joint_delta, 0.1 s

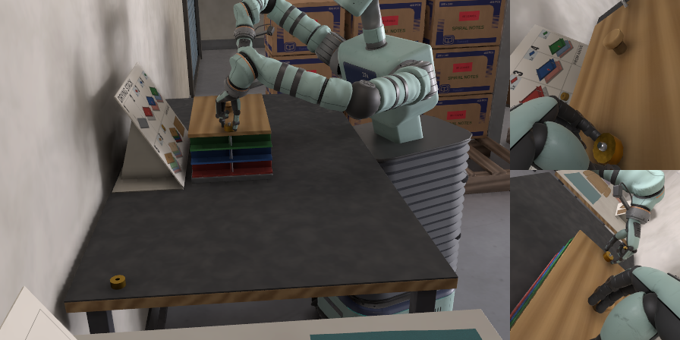R joints 141 75 -103 112 136 -56 16, 497 -94 1046, 1 1 -100, 53 85 1, 45, tips 13 11 105, 17 68 105, 3 68 105. L joints 97 52 -53 70 130 -90 -3, 646 127 979, 0 0 -100, -37 93 0, 19, tips 13 -17 105, 13 -62 106, 6 -36 62. Torso joints 139. Base. Camera 1120 1454 1444, -35 -85 -39, -92 39 -3

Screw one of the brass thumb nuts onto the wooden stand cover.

R500500500500500500500501t500499500i500500500m500500500 L500502499505497503507499t500500500i500500500m500500500 B500500500
